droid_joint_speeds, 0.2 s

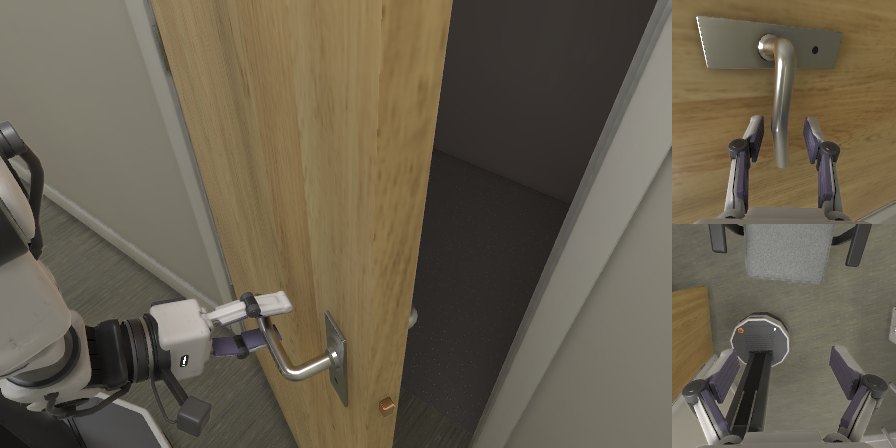R joints 141 0 100 0 -41 0, 565 -248 1177, 0 0 -100, 0 -100 0, 96. L joints 101 2 127 -112 -79 117, 385 457 1014, 20 92 -34, -6 -34 -94, 45. Torso joints 830. Camera 694 314 1521, -54 43 -73, 64 77 -3

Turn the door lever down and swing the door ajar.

[0.00, -0.01, 0.00, 0.01, 0.00, 0.00, 0.00, 0.00, 0.00, -0.01, 0.00, 0.00, 0.00, 0.53, 0.001]
